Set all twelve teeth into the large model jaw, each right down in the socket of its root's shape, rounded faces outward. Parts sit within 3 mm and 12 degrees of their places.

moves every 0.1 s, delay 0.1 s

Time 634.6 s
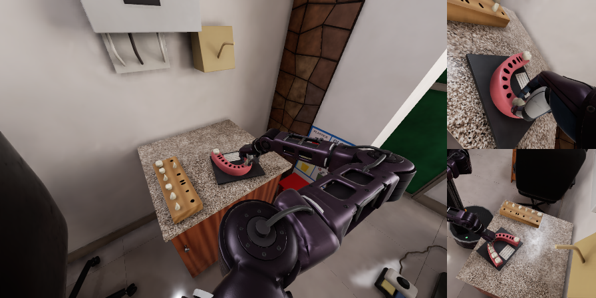C539 R524618372509599507430501571010t513523604i513554605m506538553r492536547l482535542e578559303 E431539

Rm499500505r500499503l500499503
Rm499501503r500500505
Rm499501503l501499502
Rm500500502r500500504l501499503
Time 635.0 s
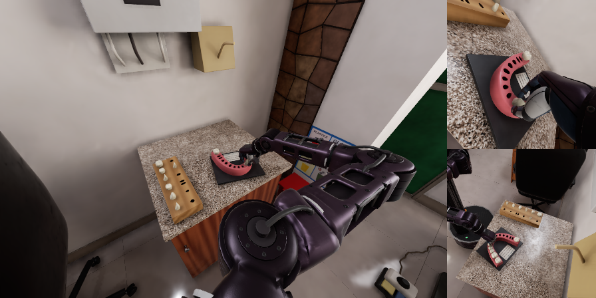C539 R524618372509599507430501571011t513523604i513556605m505537558r492534551l481533546e578559303 E431539

hold
R499494499t500496500i500504500m500500501
R499483499m500500501l500500501
R488474499500495500500
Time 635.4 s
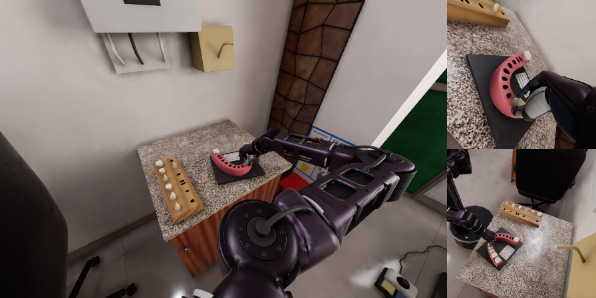C539 R524617372509599507430501571012t513523604i513557605m505537560r492534555l482532549e578559302 E431539

R469473499500486500500
R449479499500477499500m500499501e484498529
R438490499500471499500e476505538
R433497499500468499500
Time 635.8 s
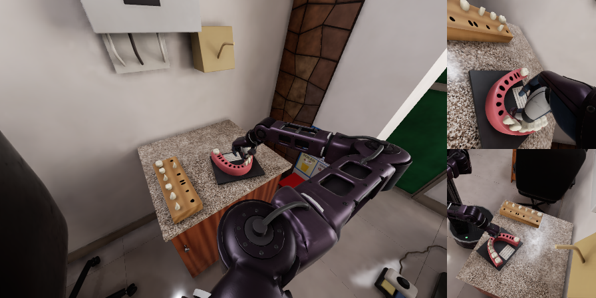C539 R514608372508599509419501558017t513519604i513560605m505537561r492534555l482532550e575556308 E431539

R431500498501467500500m500500501
R431500498501468500500
R431499498501468500500
R431499498501468500500
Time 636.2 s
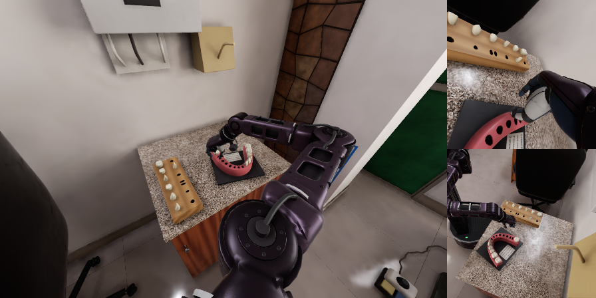C539 R487608372504599512401502517016t513519604i513560605m505537562r492534555l482532550e561558325 E431539

R432500498501468500500
R434501498501468500500
R435503498501469500500
R446508498501474500500
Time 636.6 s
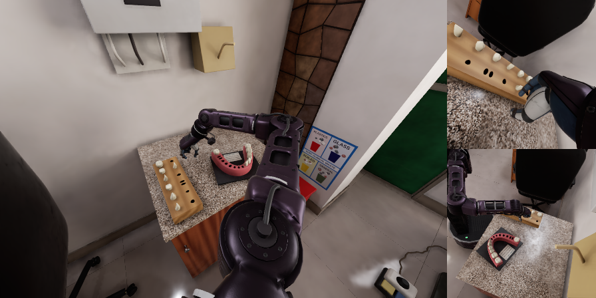C539 R460608371499599513404502472017t513519604i513560605m505537563r492534555l482532550e538557340 E431539

R463514498501483500500
R482514499501491501500
R494508499
R499502499
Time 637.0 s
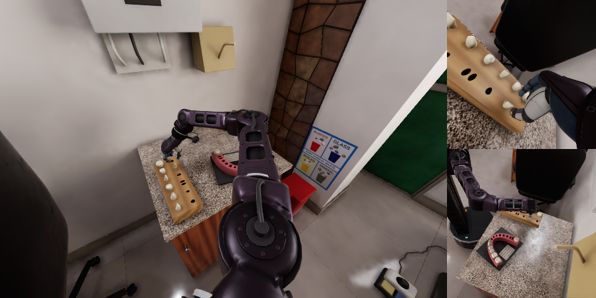C539 R444613371495599513415503448017t513519604i513560605m505537563r492534555l482532550e520557345 E431539

hold
hold
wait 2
R502499499
hold
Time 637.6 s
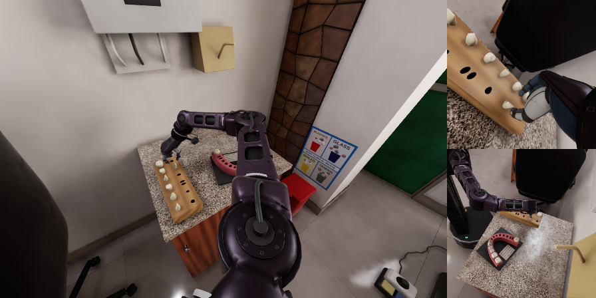C539 R443613371494599513415502447017t513519604i513560605m505537563r492534555l482532550e519558345 E431539

hold
hold
R500507499500500499500
R500515499
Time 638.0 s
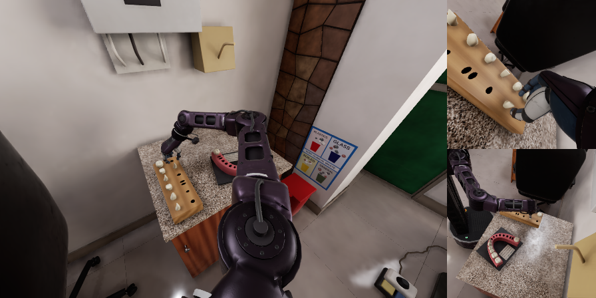C539 R444613371494599513415502447017t513519604i513560605m505537563r492534555l482532550e519558345 E431539

R499519499
R499517499t500503500i500496500
R500512499t500504500m500500499
R501507499t500503500m500499500
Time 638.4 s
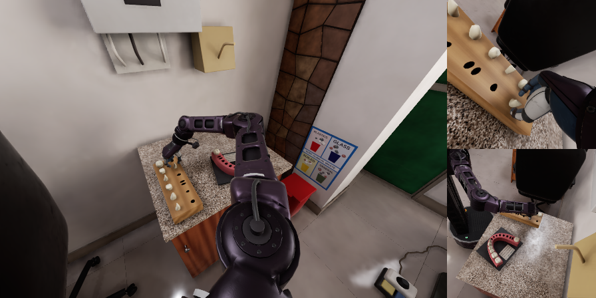C539 R443620371495599513415503447016t513520604i513560605m505537563r492534555l482532550e518559345 E431539

R500503499t500503499i500497499m500500499
Rt500499500i499500500m500500501
Rt500503499i500496499m500500499
Rt500502501i500498501m500500501
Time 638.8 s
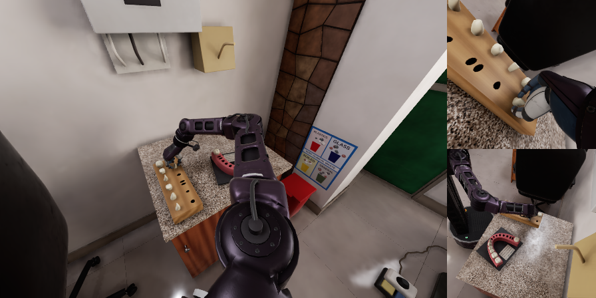C539 R444622371495599513415503447011t513523604i513556605m505536562r492534555l482532550e517560345 E431539

Ri500497501
Rt500502501i500497501
Rt499504500i500495500
Rt500505500i501493500
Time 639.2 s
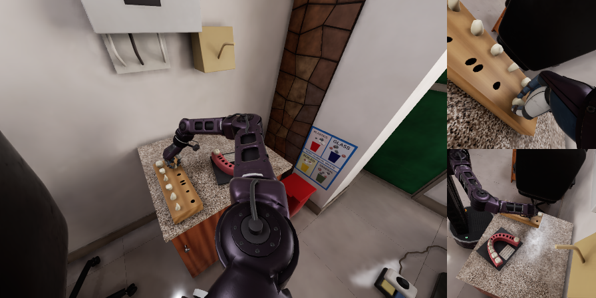C539 R443622371495599513415503447007t513525605i513553606m505536563r492534555l482532550e517560345 E431539

Rt500501500i500497499
Rt501506498i501493497m500500499
Rt501511496i502489495m500500497r500500498l500501498
Rt501514495i502486495l501500498
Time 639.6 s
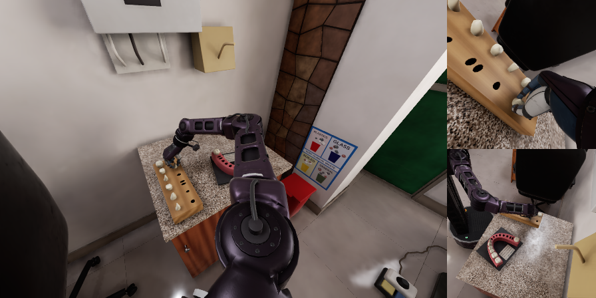C539 R443622371495599513415503447005t513526605i513551605m505537562r492534555l482532550e517560345 E431539

Rt501513496m500500497r500500497
Rt501512496i502487496m500500497l501500498
Rr500500498
Rm500500497r500500498l500500498
hold
R501493499m500500497r500500498l500500498
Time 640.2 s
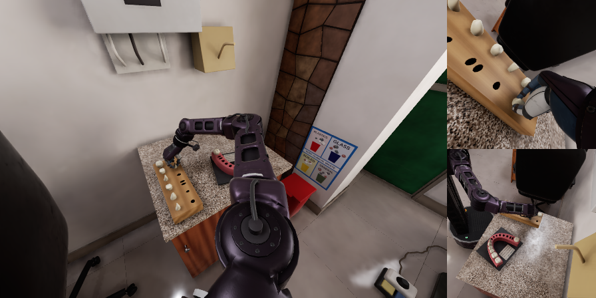C539 R443622371495599513415503447003t513527604i513550606m505537558r492534552l483533546e517560345 E431539

R501482499
R501470499m500500498r499500498l500501498
R502462499
R513460499500508500500m500501498r500501498
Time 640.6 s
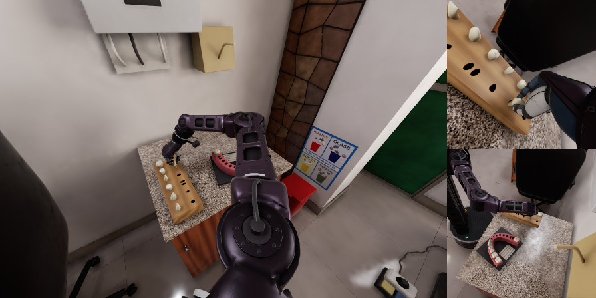C539 R444616371495599513415503447003t513528604i513550606m505537555r492534550l482533544e519558345 E431539

R534464498500522500500
R555475497500534500500e567503479
R567487497500542500500
R571496497500545500500e569512463
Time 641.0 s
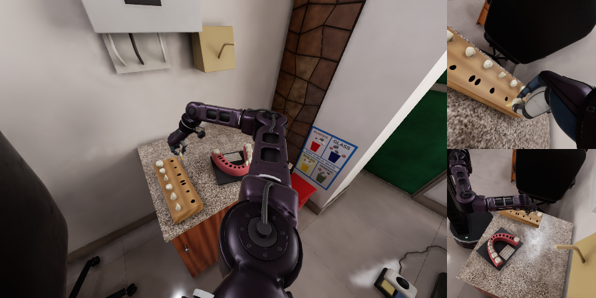C539 R456602371499599514404503471004t513528604i513550606m505538553r492535548l482534543e536556341 E431539

R571499497499546500500r499501499l500501499e564510458
R572500497499547500500e555507456
R573500498499547500500e548503454
R572500499500547500500e540503455
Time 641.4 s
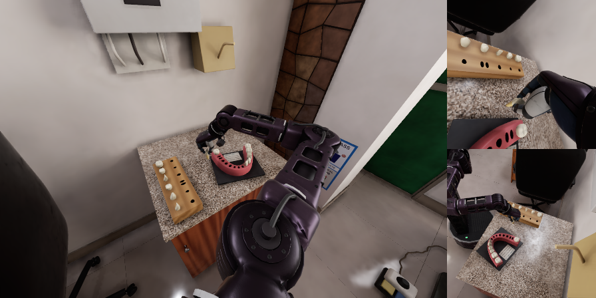C539 R485601370507599512406503534004t513528604i513550606m505538553r491535547l482534543e561560325 E431539

R570500499500545500500e533502457
R562502499500540499500e523503465
R546505499499530499500
R528506500499519499500
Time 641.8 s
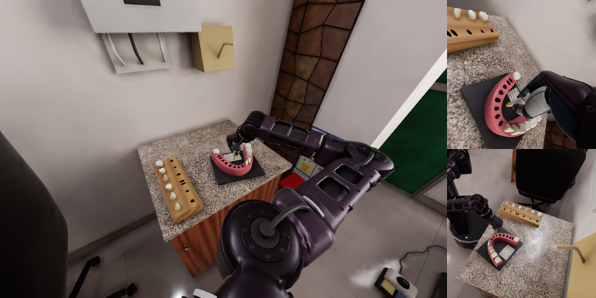C539 R513601370512599507443502582004t513528604i513550606m505538553r491536547l482535543e575562308 E431539

R512505500
hold
hold
hold
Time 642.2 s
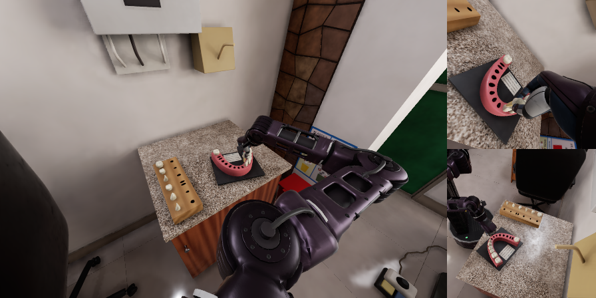C539 R521604369514599504457503590004t513528604i513550606m505538553r491536547l482535543e577563304 E431539

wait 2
R497499500
hold
R498500500
hold
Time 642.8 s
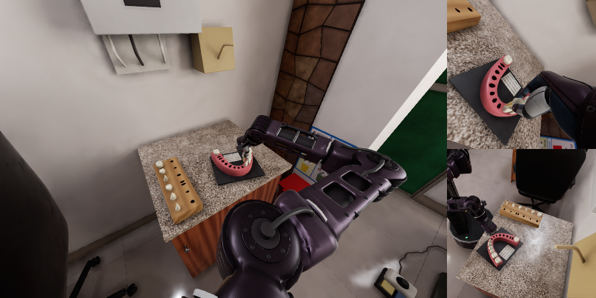C539 R521603370514599503457503590004t513528604i513550606m505538553r491536547l482535543e577562305 E431539

hold
hold
R499507499503501503500
R500514498505501506500
R500517498
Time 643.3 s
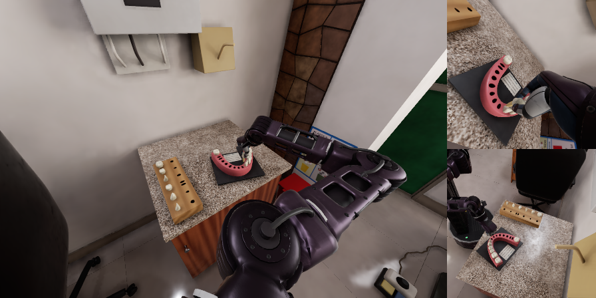C539 R521604370512599505457501590004t513528604i513550606m505538553r491536547l482535543e578563304 E431539

R499516499
R498515500
R499515499
R499514499
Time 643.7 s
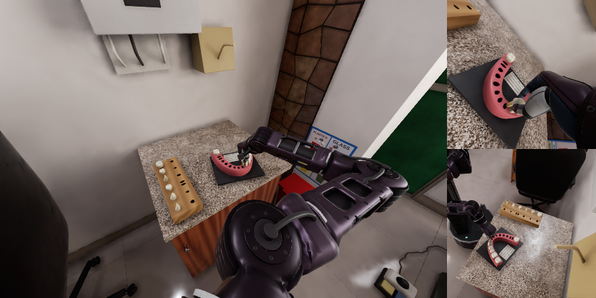C539 R521611370508599508458497591004t513528604i513550606m505538553r491536547l482535543e578567301 E431539

R499513499e500508499
R499511500t502511496i502487495r500501500e499509500
R499510500
R499507500
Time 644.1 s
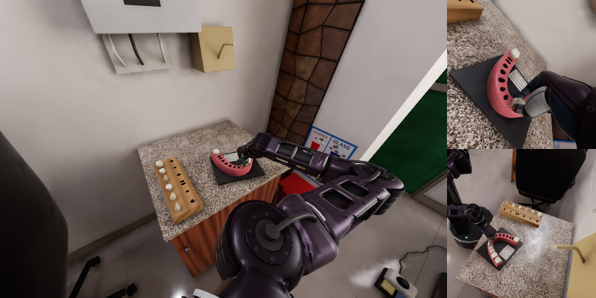C539 R521616369508599508458497591004t513528604i513550606m505538553r491536547l482535543e578569301 E431539

R499505499t501509498i501491497
Rt500503499i500497499
Rt500499500i500501500
Rt500497500i500503500
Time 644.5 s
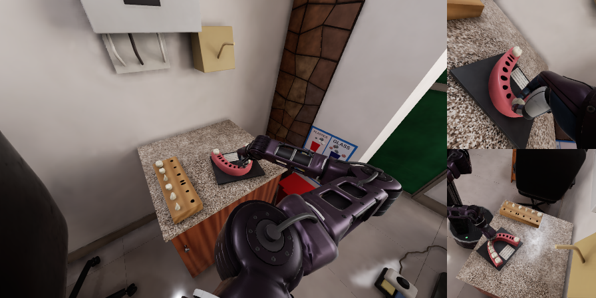C539 R521618370508599508458497591005t513527604i513550605m505538553r491536547l482535543e578570301 E431539

Rt500496500i500504500
hold
Rt500499500i500504500m500500502r500499501l500500501
Rm500498503r500498505l500499504
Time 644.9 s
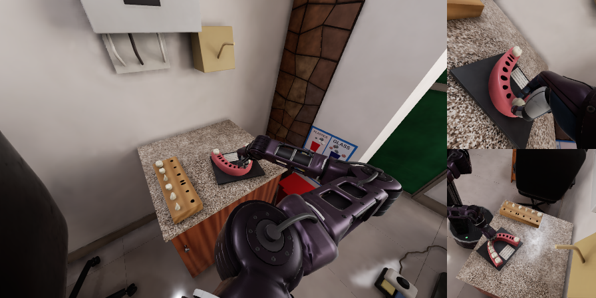C539 R521618370508599508458497591010t513523604i513554606m505538553r491536547l482535543e578570301 E431539

Rm500499506r500499503l500499503
Rm500500504r500499505l501498503
Rm500500503r500499504l501499504
Rt499499500m500500502r500499504
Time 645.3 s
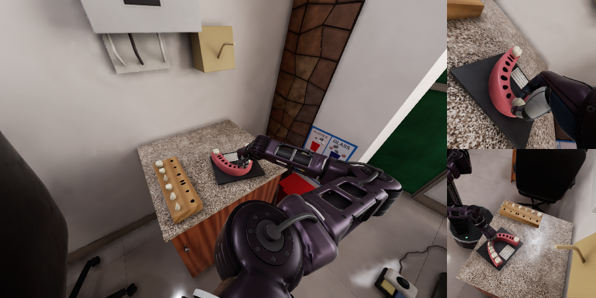C539 R521618370508599508458497591011t513523604i513557606m506537558r491535551l482533546e578570301 E431539

Rr500500502
Rm500500502r500500501
R499494499t500496501i499503500r500500501l500500501
R499483499m500500502
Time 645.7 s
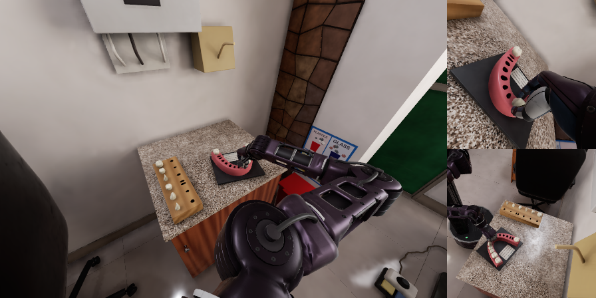C539 R521618370508599508458497591012t512522604i513557606m506536560r492534555l482533549e578570301 E431539

R491475493500494500500t500497500
R476473482499482501500i500501500
R462479471498471501500e500486504
R452489464497464501500e496492510
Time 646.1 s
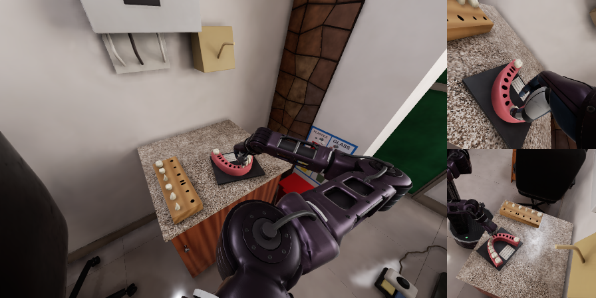C539 R515609365506599508444497583016t512519604i512560606m506536562r492534556l482533550e579565301 E431539

R447497460497460501500e491495517
R446500459497459500500m500500501e489493523
R446500458497458500500e481495531
R445500458496458500500e476497537
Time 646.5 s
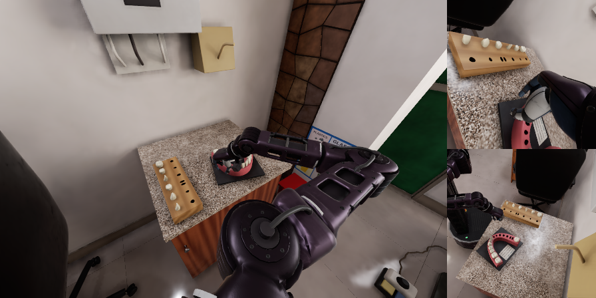C539 R495608349503600507410499543016t512519604i513560606m506536562r492534556l482533550e576562307 E431539

R445500458496458500500e468498542
R445500458497458499500
R446502458497458498500
R448504460497460498500
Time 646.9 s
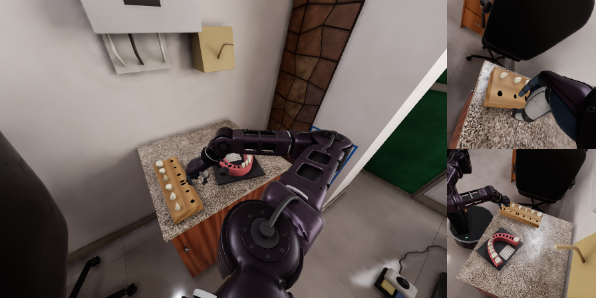C539 R474607333501600503401501486016t512519604i513560606m506536563r492534556l482533550e564561323 E431539

R456509467498467499500
R471515477499478499500
R485515487499488500500
hold
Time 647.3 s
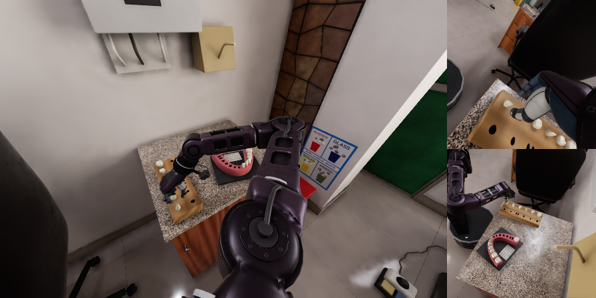C539 R459612321503600502414503449016t512519604i513560606m506536563r492534556l482533550e543558338 E431539

R498502498
hold
hold
R500508499
R500516499
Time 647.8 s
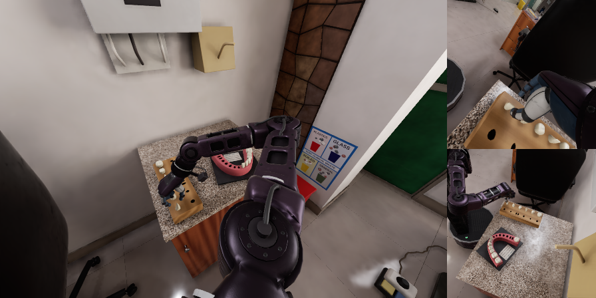C539 R458613321502600501415502447016t512519604i513560606m506536563r492534556l482533550e541558339 E431539

R500519499
R500517499t500503500i500496500
R500512500t501504500i501494499m500500499r500500499
R500507500t500503500i500497500m499500500r501500500
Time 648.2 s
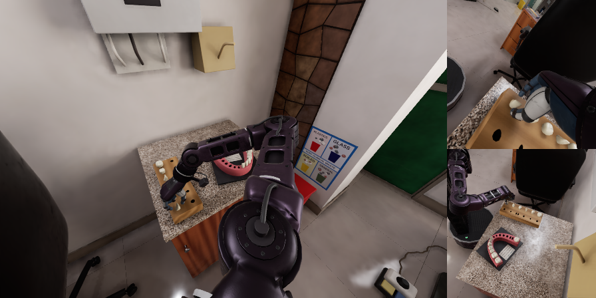C539 R458620320502600501415502447016t512519604i513559606m506536563r492534556l482533550e539558339 E431539

R499503499t500504499i500495499r500500499
Rt500499500i500501500r500500501
Rt500500501i500501500
Rt500502501i500497501
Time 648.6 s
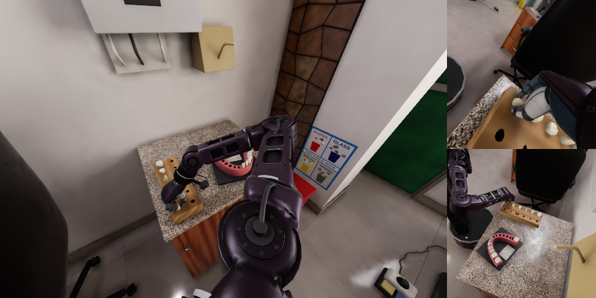C539 R458622321502600501415502447010t513523604i513555605m505536562r492534555l482533550e539558340 E431539

Rt500504500i500496500
Rt500506500i500495500
Rt500506500i501493500
Rt500501500i500497500
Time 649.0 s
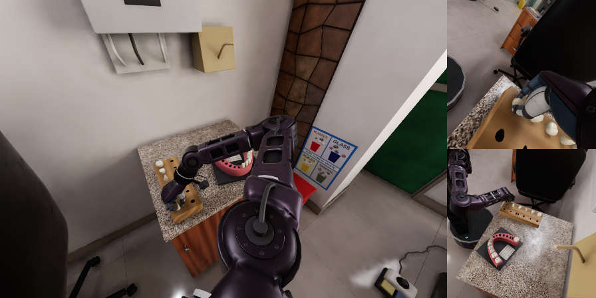C539 R458622321502600501415502447006t513526605i513552606m505536563r492534556l482533550e539558340 E431539

Rt501505498i501494498m500500499r500500499
Rt501510496i501490495m501500497r500500497l500500498
Rt501514495i502488495l501500498
hold
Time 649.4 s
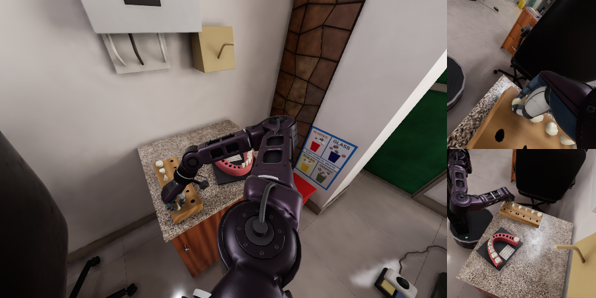C539 R458622321502600501415502447004t513527604i513550605m505537561r492534554l482533549e539558340 E431539

Ri502488496m500500497r500500498l501500498
Rr500500498
Rm500500497r500500498l500500498
hold
